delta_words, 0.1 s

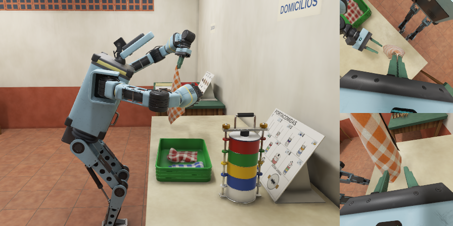R 102 385 1690, -21 50 84, 97 1 24, 40. L 58 150 1785, -31 93 -21, -57 0 82, 2. Base. Camera 580, 0 25 97, 100 0 0

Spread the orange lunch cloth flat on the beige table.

R right 2 up 1 away 9 ccw 3 L left 3 near 2 cw 7 close 2 B500500500
